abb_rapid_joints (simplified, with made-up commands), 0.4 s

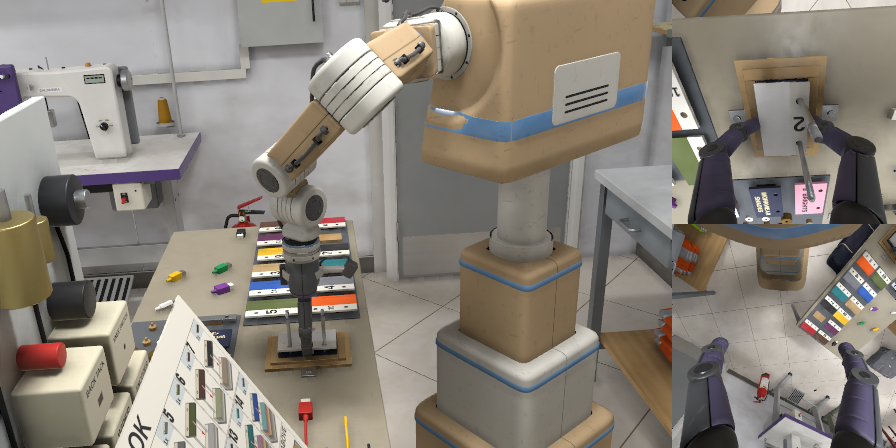R joints 149 -16 -128 50 61 107 -158, 283 30 527, 0 0 -100, 0 100 0, 126, tips 0 -74 146, 0 74 147. L joints 84 127 -129 123 -50 -20 41, 16 531 28, -1 2 -100, -81 59 2, 50, tips 0 33 146, 0 -33 146. Torso joints 609. Base. Camera -804 1058 623, 75 -55 -38, -61 -79 -6
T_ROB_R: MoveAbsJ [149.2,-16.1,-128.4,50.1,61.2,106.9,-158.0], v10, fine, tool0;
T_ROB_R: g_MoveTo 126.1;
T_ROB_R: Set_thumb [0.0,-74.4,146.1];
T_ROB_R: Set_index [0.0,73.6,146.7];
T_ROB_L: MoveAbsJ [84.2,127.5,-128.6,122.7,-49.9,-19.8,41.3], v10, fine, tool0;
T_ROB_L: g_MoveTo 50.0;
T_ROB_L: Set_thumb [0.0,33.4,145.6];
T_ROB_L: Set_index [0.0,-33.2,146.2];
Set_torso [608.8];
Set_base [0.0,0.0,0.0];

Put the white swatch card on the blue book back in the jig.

T_ROB_L: MoveAbsJ [84.0,127.5,-128.1,123.0,-50.2,-19.8,41.6], v10, fine, tool0;
T_ROB_L: g_MoveTo 59.0;
T_ROB_L: Set_thumb [0.0,38.3,146.0];
T_ROB_L: Set_index [0.0,-37.8,146.5];
